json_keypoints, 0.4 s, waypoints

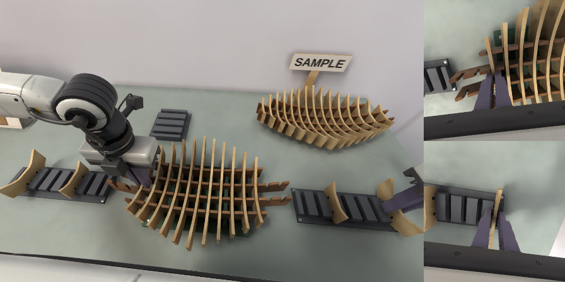R 326 -414 43, 0 0 -100, 0 -100 0, 15. L 325 197 53, 0 0 -100, 1 -100 0, 5. Base. Camera 145 7 470, 62 6 -78, 9 -100 0
{"right": {"points": [325.8, -414.1, 163.4, 325.8, -396.8, 43.4, 325.9, -432.1, 43.5]}, "left": {"points": [324.8, 196.7, 173.2, 325.0, 184.4, 53.2, 324.8, 209.3, 53.2]}, "base": [0.0, 0.0, 0.000]}

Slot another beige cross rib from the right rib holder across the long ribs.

{"right": {"points": [325.7, -414.6, 168.9, 325.9, -404.5, 48.9, 325.9, -424.5, 48.9]}, "left": {"points": [325.2, 196.3, 178.2, 324.9, 178.4, 58.1, 324.9, 215.3, 58.3]}, "base": [-0.1, 0.0, 0.000]}
